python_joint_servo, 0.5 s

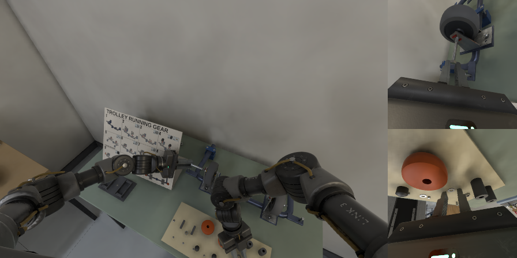R joints 61 -2 -127 78 -73 5 140, 258 -140 16, -47 -32 -82, 57 -82 -1, 24. L joints 32 35 -62 84 -21 8 150, 548 97 137, 39 -83 -39, -50 17 -85, 12. Torso joints 926. Base. Camera 129 12 816, 68 10 -73, 15 -99 0
right.servo_j([1.056, -0.026, -2.213, 1.364, -1.267, 0.082, 2.449])
right.gripper.move(0.024)
left.servo_j([0.558, 0.619, -1.078, 1.458, -0.371, 0.147, 2.613])
left.gripper.move(0.012)
torso.move(0.926)
base.move(0.000, 0.000, 0.000)

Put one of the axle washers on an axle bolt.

right.servo_j([1.054, -0.028, -2.213, 1.360, -1.266, 0.082, 2.447])
right.gripper.move(0.013)
left.servo_j([0.555, 0.613, -1.077, 1.466, -0.368, 0.134, 2.612])
left.gripper.move(0.000)
